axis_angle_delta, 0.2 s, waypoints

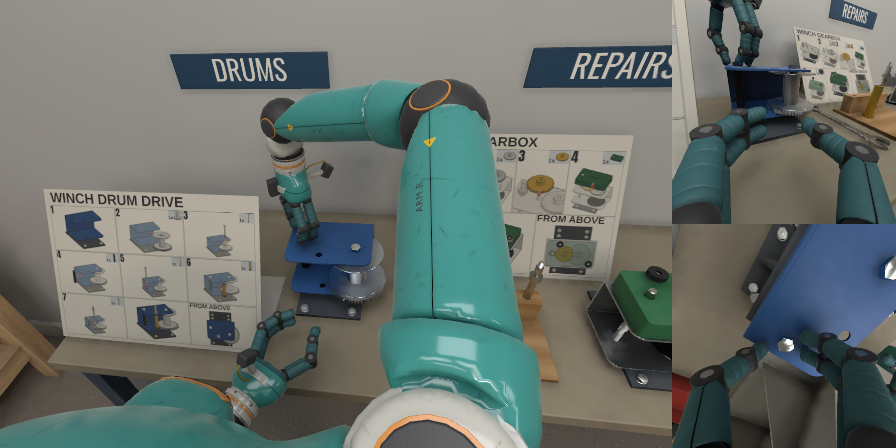R 565 -134 143, -2 1 -100, -91 -42 1, 35, tips 0 -26 145, 12 26 146, -12 26 146. L 378 -124 74, 79 -61 0, -61 -79 0, 38, tips 0 28 145, 12 -27 147, -12 -27 146. Base. Camera -11 -182 648, 75 -4 -66, -10 -99 -6

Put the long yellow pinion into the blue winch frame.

right position: 0.0 0.0 -0.1; rotation: 0.73 0.40 0.56 0.1; gripper: 4.2; thumb: 0.0 -0.5 0.1; index: 0.0 0.2 0.1; middle: 0.0 0.3 0.1
left position: 0.0 0.0 0.0; gripper: 3.8; thumb: 0.0 0.0 0.0; index: 0.0 0.0 0.0; middle: 0.0 0.0 0.0
base: 0.0 0.0 0.0
